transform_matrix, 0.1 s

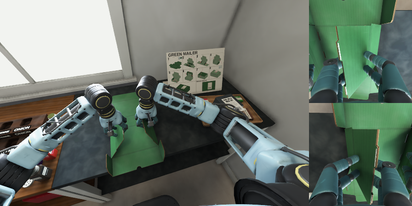R 452 -64 120, 0 7 -100, -1 100 7, 0, tips 19 -10 126, 19 6 126, -19 7 127, -19 -9 126. L 450 68 119, 0 -7 -100, -1 100 -7, 12, tips 19 14 131, 19 -14 130, -19 -13 130, -19 14 131. Base. Head -15 47. Camera 131 -21 612, 66 -18 -73, -26 -97 0
right matrix: -1.000 -0.010 0.003 0.452 -0.010 0.997 0.071 -0.064 -0.004 0.071 -0.997 0.120; gripper: 0.000; thumb: 0.019 -0.010 0.126; index: 0.019 0.006 0.126; middle: -0.019 0.007 0.127; ring: -0.019 -0.009 0.126
left matrix: -1.000 -0.012 0.003 0.450 -0.012 0.998 -0.069 0.068 -0.002 -0.069 -0.998 0.119; gripper: 0.012; thumb: 0.019 0.014 0.131; index: 0.019 -0.014 0.130; middle: -0.019 -0.013 0.130; ring: -0.019 0.014 0.131
base: 0.000 0.000 0.000
head: -0.261 0.820

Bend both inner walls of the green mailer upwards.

right matrix: -1.000 -0.011 0.003 0.452 -0.011 0.997 0.074 -0.091 -0.004 0.074 -0.997 0.121; gripper: 0.002; thumb: 0.019 -0.012 0.126; index: 0.019 0.008 0.126; middle: -0.019 0.009 0.126; ring: -0.019 -0.011 0.126
left matrix: -1.000 -0.013 0.004 0.450 -0.013 0.997 -0.072 0.095 -0.003 -0.072 -0.997 0.119; gripper: 0.013; thumb: 0.019 0.016 0.130; index: 0.019 -0.015 0.129; middle: -0.019 -0.014 0.129; ring: -0.019 0.015 0.131
